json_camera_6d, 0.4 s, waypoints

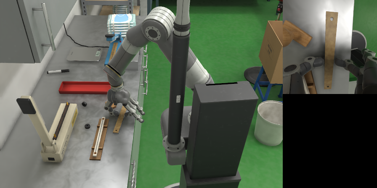R -100 109 1560, 9 79 61, 98 5 -21, 29, tips 0 -29 158, 30 103 173, 0 24 160, -30 109 169. Base. Camera 1980, -2 -77 -63
{"arm": {"position": [-0.100, 0.109, 1.560], "rotation": [0.194, -0.617, 0.763, 0.977, 0.050, -0.208], "gripper": 0.029, "thumb": [0.000, -0.029, 0.158], "index": [0.030, 0.103, 0.173], "middle": [0.000, 0.024, 0.160], "ring": [-0.030, 0.109, 0.169]}, "base": [0.000, 0.000, 0.000]}

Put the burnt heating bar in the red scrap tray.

{"arm": {"position": [-0.100, 0.102, 1.554], "rotation": [0.194, -0.617, 0.763, 0.977, 0.050, -0.208], "gripper": 0.023, "thumb": [0.000, -0.024, 0.158], "index": [0.030, 0.124, 0.158], "middle": [0.000, 0.023, 0.160], "ring": [-0.030, 0.124, 0.157]}, "base": [0.000, 0.000, 0.000]}
